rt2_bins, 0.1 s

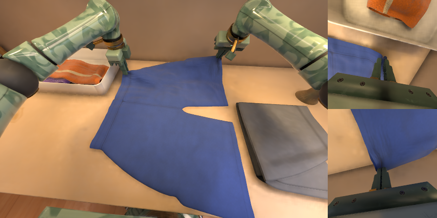R 791 -208 89, 50 2 -87, 0 100 2, 2. L 684 221 52, 9 -1 -100, 100 2 9, 9. Base. Head 5 55. Camera 254 6 387, 57 5 -82, 9 -100 0

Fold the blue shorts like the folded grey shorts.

0 127 128 131 127 127 128 255 127 128 129 128 127 128 241 128 128 128 128 128
